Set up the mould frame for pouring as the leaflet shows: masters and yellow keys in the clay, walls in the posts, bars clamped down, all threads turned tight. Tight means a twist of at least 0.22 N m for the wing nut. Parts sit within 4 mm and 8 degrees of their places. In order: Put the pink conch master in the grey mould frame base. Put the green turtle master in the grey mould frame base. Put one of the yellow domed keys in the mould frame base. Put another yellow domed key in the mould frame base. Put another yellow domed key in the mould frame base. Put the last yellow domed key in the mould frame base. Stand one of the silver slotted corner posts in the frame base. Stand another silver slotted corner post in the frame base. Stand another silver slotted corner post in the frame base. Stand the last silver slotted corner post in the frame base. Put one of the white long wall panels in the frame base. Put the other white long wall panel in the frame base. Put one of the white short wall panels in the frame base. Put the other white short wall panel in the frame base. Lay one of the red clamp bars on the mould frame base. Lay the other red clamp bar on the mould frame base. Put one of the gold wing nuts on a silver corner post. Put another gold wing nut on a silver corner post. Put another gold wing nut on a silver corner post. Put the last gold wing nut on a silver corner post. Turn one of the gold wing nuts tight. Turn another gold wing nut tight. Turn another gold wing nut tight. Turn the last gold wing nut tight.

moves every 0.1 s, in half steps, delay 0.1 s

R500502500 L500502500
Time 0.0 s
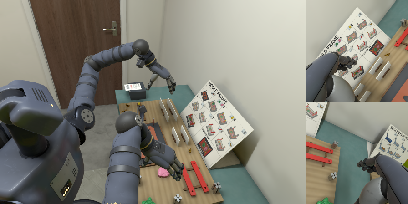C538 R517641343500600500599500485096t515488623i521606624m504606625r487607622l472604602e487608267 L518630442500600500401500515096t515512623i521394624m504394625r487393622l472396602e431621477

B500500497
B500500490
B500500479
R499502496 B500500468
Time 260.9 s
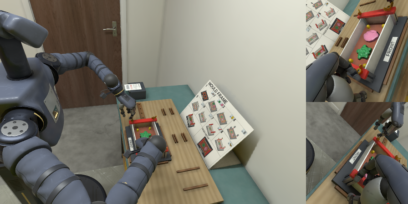C538 R499683383501600500459500591014t514524624i516563624m506544574r490540565l478539560e477624293 L478683449500600499408500539014t515476624i516437625m507457574r490460566l479461560e409638525

R492504509500490500500i500505501 L516504501501488502500i498492501
R493504510498490501500i499506501 L516504498500488500500i498491501
R495506514498490501500i499507501 L515504496502490499500i498490501
R496506515500490500500i499508501 L512504493502490499500i498488501
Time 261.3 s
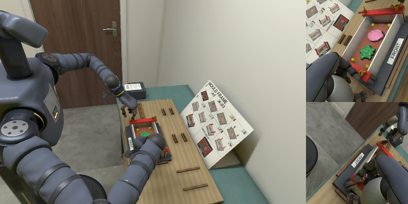C538 R497683385501600500452501588015t514524624i516564624m506544574r490540565l478539560e479625296 L480683449500600500405500531014t515476624i515436624m507457574r490460566l479461560e412640524

R501504514500490500500i499508501 L510504487500490500500i498489501
R504504515500490500500i499509501 L507504482500490500500i499492501
R506502515500490500500 L504504482500490500500
R509502516500490500500i498509501 L498504484500490500500i500499500
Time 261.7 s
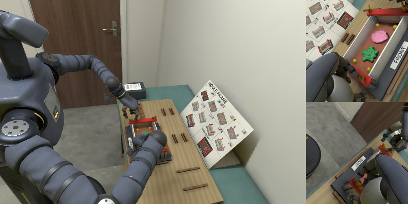C538 R497683387500600500446500584017t514524624i516568625m506544574r490540565l478539560e481625299 L482683446500600500403500524020t515476624i514424626m507457574r490460566l479461560e416642521

R512502516500490500500e513492520 L496502485500492500500i501502500
R515502514502490499500 L494502485500492500500i501504500
R517502510502490499500 L491502484500490500500i501506500
R516502505500492500500i499500501 L489502486500490500500i501506500
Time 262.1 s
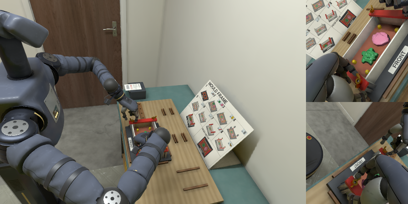C538 R500683390500600500439500579020t514524624i515575626m506544574r490540565l478539560e483625304 L481683443501600500401501517021t515476624i514423626m507457574r490460566l479461560e419645519

R515502504499492498500i499498500 L489502488501492502500i502508499
R516502501499490498500i499496500 L487504492500492503500i502508499
R516502498500490500500i500494499 L486504495500490500500i502509499
R514502495500492500500i500494499 L486502498500490500500
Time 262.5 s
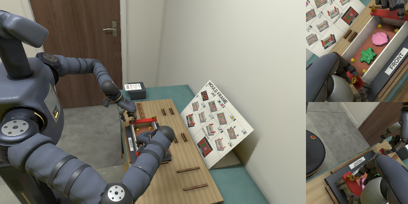C538 R503683391501600500433500574021t514524624i514576626m506544574r490540565l478539560e485625307 L479683442500600500400500509019t515476624i515426626m507457574r490460566l479461560e420646517

R511502492500492500500i500493499 L486502501500492500500i501508499
R508502494500494500500i500492499 L488502501500494500500i501509498
Ri501492499
Ri501491499
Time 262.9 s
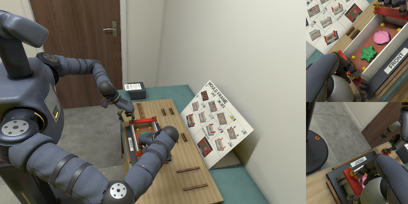C538 R505683389500600500430500571020t514524624i514574626m506544574r490540565l478539560e485626308 L477683442501600500400501504017t515476624i516430625m507457574r490460566l479461560e420647517

hold
Ri501492499 Li499504499
Ri501493499 Li499503500
hold
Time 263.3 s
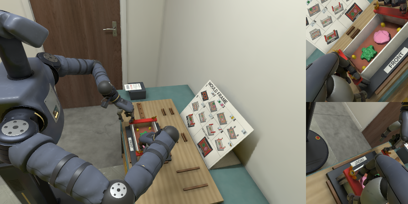C538 R505683390500600500430500571018t514524624i515570626m506544574r490540565l478539560e485626308 L477683442500600500400500504016t515476624i516433625m507457574r490460566l479461560e420647517

R500500497500498500500 L498504501i499502500
R502502493500494500500 L494504505501494502500
R503502490500490500500i501495499 L492504509501490502500i499501500
R500502487500490500500 L493502510500490500500
